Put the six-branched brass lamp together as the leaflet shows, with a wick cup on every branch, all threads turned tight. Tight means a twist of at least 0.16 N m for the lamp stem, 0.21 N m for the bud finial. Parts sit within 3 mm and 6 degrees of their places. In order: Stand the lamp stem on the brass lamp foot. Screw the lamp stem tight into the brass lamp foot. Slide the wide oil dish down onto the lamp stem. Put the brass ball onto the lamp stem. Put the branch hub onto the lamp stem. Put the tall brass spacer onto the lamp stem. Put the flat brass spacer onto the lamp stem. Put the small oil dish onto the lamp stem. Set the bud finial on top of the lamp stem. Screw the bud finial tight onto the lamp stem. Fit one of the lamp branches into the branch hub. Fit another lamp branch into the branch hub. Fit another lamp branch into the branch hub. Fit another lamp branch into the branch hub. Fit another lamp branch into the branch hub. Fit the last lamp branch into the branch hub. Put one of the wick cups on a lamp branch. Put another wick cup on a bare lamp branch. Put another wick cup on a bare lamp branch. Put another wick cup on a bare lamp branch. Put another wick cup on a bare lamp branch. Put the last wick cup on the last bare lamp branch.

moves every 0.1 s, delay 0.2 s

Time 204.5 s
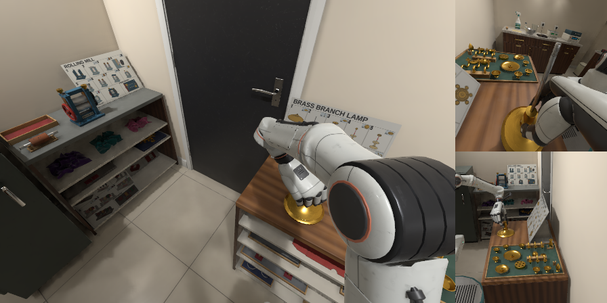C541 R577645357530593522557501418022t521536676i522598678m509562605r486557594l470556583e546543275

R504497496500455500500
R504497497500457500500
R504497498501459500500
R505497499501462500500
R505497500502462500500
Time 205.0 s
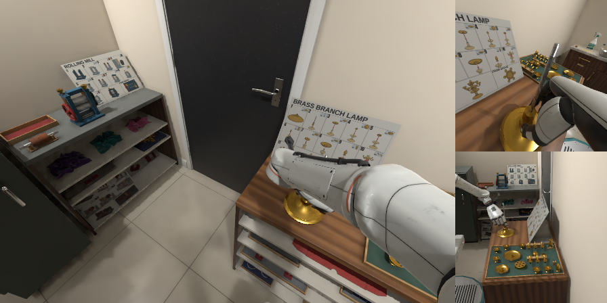C541 R577645357504593537599500489022t521536676i522598678m509562605r486557594l469555585e551532245

R504497501502468500500
R503498500501475500500
R502499500500481500500t500503500i500497500
R502499500500486500500t500504500
R502498500501491500500i500496500
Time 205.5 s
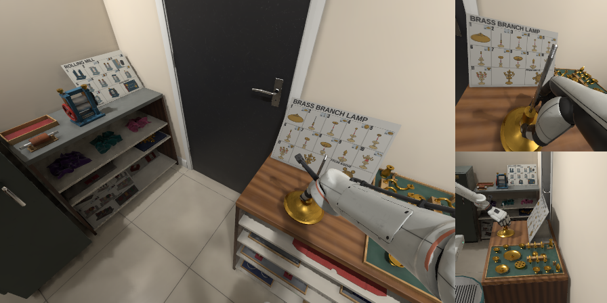C541 R578645357481593532586500551022t521536676i522598678m509562605r486557594l469555585e552531230

Rt500503500i499496500
Rt500503500
Rt500498500i500496500
Rt500498500i500495500
hold
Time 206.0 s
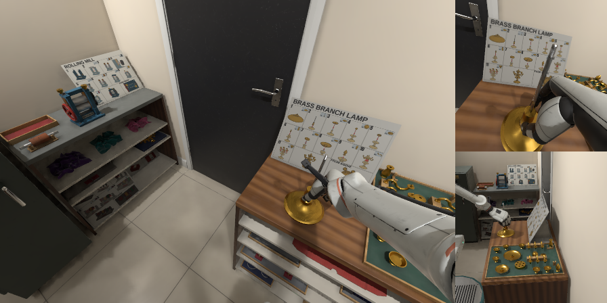C541 R578645357476593529577500564016t521540676i521593678m509562605r486557594l469555585e551531229

Ri500495500
Rt500504499i500497499r500501499
Rt501509499i501493498m500500497r500501497l501501497
R500500499499503500500t501513497i502489496m500500495r500500496l501501496
R500499499500507500500i502489497r500500496
R499498499501512500500t501512497i502488496m500500495r500500496l501501496
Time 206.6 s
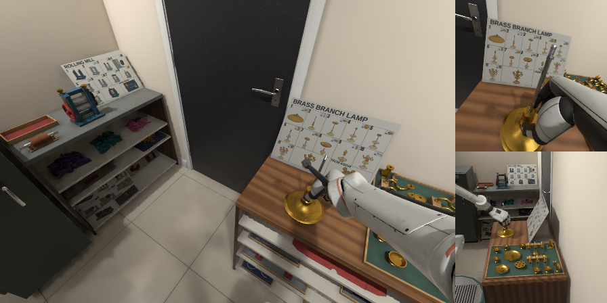C541 R578645357476593529577500563015t521539676i522589678m509562604r486557593l470556584e551531229

R499498498501518499500i501488497m500500496r500500496
R498498498500524499500m500500496r500500496l501501497
R497498497500531500500m500500496r500501496l500501497
R495499497500536500500
R495500498499539500500m500500496r499501496l500501497
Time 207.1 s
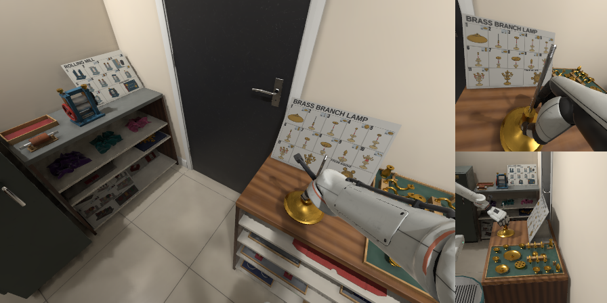C541 R578645357486593535592499539014t521540676i522588678m509562597r486557586l470557578e552531231

R495501499498541501500m500500496r499501496l500501497
R495501500498543501500
R495501501499544501500m500501497r500502498l500501498
R496501502499545501500
R497501503499545501500
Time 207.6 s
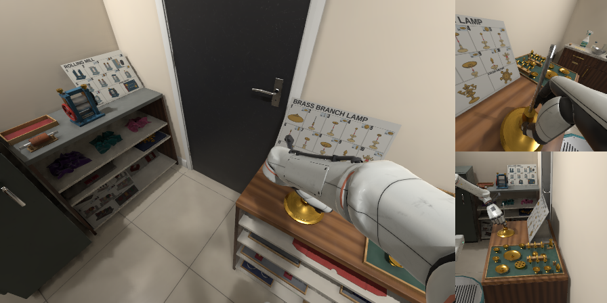C541 R577645356513592536594500467014t521540676i522588678m509562591r486558581l469559573e549534253

R498501504499545501500m500501500r499502499
R499500505499545501500
R500500506500545501500
R502500506500545501500
R503500505500544501500
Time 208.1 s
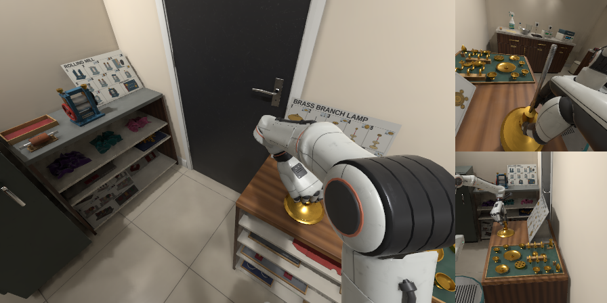C541 R576645357535593513537499407014t520541676i522589678m510564589r486561579l469560572e547547283

R504500505500544500500t504511498
R505500504501545500500
R506499503501541500500
R506500502502536501500
R506500501502527501500t502505499i501493498
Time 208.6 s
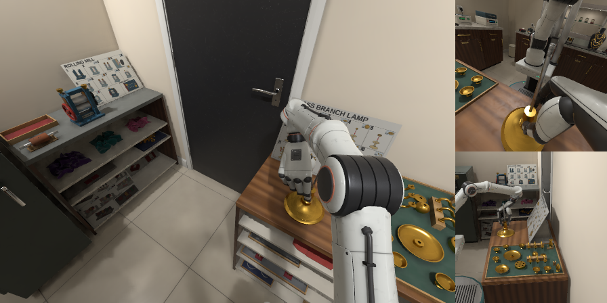C541 R576645357534592481453499412014t520542676i521590678m510564589r485561579l469560572e558565301

R505500500502514501500t500501500i500499500
R504500499t500499500i500501500
Rt500498500i500501500
Rt501497500i500501500
Rt501497500i500501500
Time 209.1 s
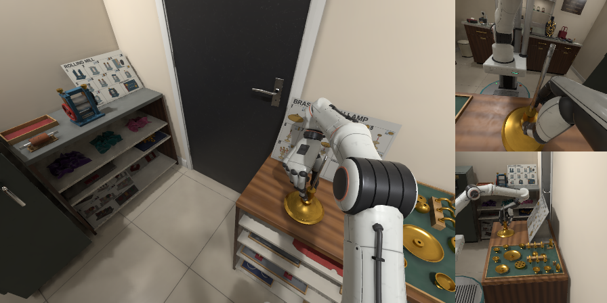C541 R576645358524592469421500438015t519541676i521592679m510564589r485561579l469560572e566568302

R500499499500494501500t501495500i500505499m500500503r500499502l500499502
R499499498500480501500t501497500i500505499m500498509r500497509l501497508
R497499497500468500500m500499506r500498506l501498505
R497498496500460500500i500500499m499499509r501496506l501498507
R498498495500455500500i500498500m499499508r501497505l501498506
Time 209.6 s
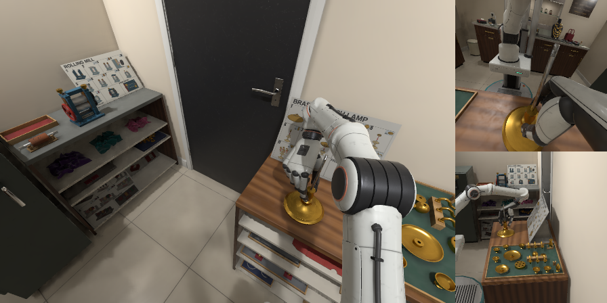C541 R577645358526593474430499428023t520536676i521598678m510563593r486559583l469558575e563567302

R498499494500455500500
R498499494500455500500r500500503
R499499494500454500500m500501502r499501502l500500501
R500499494500455500500
R501498494500456500500r500501502
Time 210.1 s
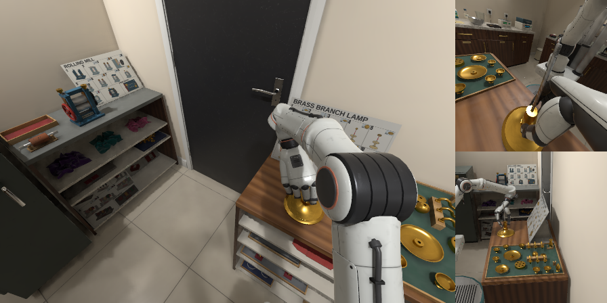C541 R576645357537593502505500400023t521536676i521598678m509561604r487556591l470555584e550554291

R501498494500456500500
R502498494500455500500
R503498494500455500500
R504498495500454500500
R504498496500456500500
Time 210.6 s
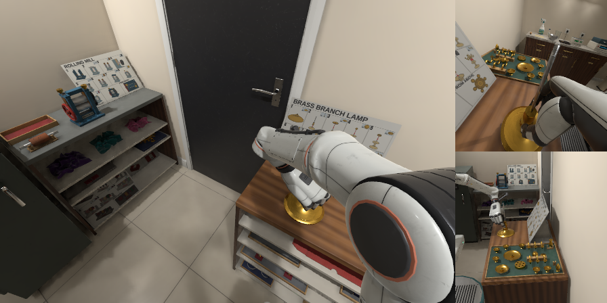C541 R577645357523593529578500437023t521536676i521598678m509562605r486557594l470555584e547538266

R504497498501458500500
R504497499501460500500
R505497500501462500500
R505497501501465500500
R504498500501471500500
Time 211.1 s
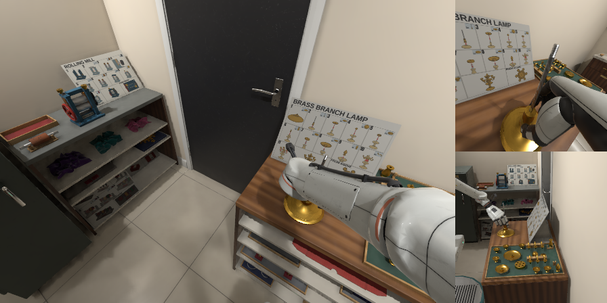C541 R577645357495593537599500514023t521536676i521598678m509562605r486557594l470555584e552531237

R503499500501479501500t501501501i500497500
R502499500501485501500t501504501i500495500
R502498500501490500500t500504500i500495500
R501497499501495500500t500506500i500495500
R501498499t500506500i500495500
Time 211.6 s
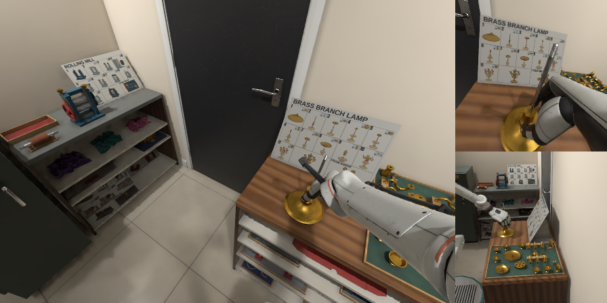C541 R578645357477593530580501560020t521537677i522595678m509562605r486557594l470555584e551531230

R501499499500500500500t500500499i500494500
Rt500502499i500498499
Rt500507498i500494498m500500499r500500499l501500499
Rt501513497i501490497m500500495r500500496l501501496
Rt501515497i501488497
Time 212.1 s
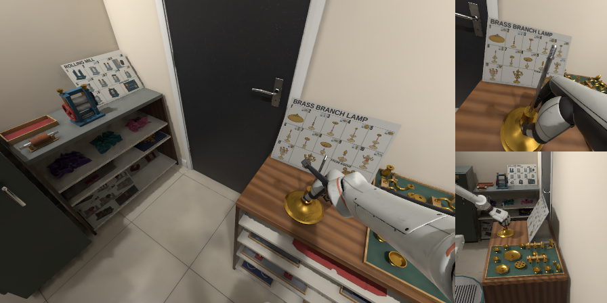C541 R578645357476593529577500563015t521540677i522590678m509562605r486557594l470555584e551531229

Rm500500495r500500496l501501496
R501500500i502489497m500500496r500500496l501501497
R501501500500502500500t501513497m500500496r500500496l501501497
R501500500501505500500m500500496r499501496l500501497
R500499499501511500500m500500496r499501496l500500497
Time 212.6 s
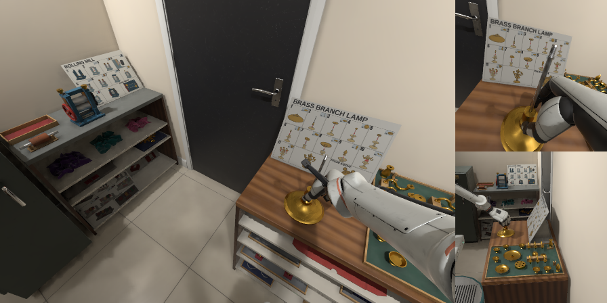C541 R578645357476593529578500563013t521541677i522589678m509563598r487557587l471557578e551531230

R499499499500516499500m500500496r500501496l500501497
R499499499500522499500m500500496r500501496l500501497
R497500498500529500500m500500496
R496500498500535500500m500501497r499502498l500501498
R496501498499537499500
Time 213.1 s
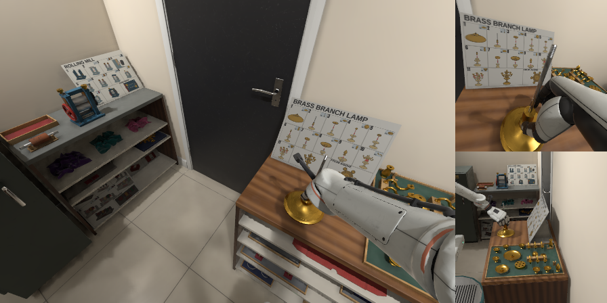C541 R578645357486592535593500538014t521541677i522589678m509563592r486558581l470558574e552531230

R496501499499539500500
R496502500499541500500t504513497r500502499
R496502502499542500500
R497502504499542500500
R498502505499542500500t509513497
